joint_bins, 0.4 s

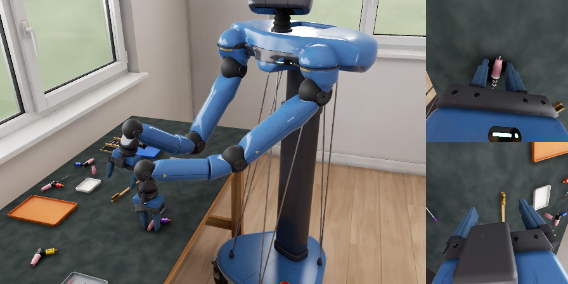R joints -4 36 90 -13 -111 -33, 655 -220 110, 25 -19 -95, 48 -83 29, 94. L joints -22 48 51 0 -99 -126, 650 -18 14, 0 0 -100, 53 -85 1, 38. Torso joints 575. Base. Camera 1167 1029 897, -55 -71 -44, -78 62 -3

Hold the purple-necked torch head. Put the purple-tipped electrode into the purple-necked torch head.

128 128 128 128 128 128 255 128 129 138 128 117 128 129 128 128 128 128
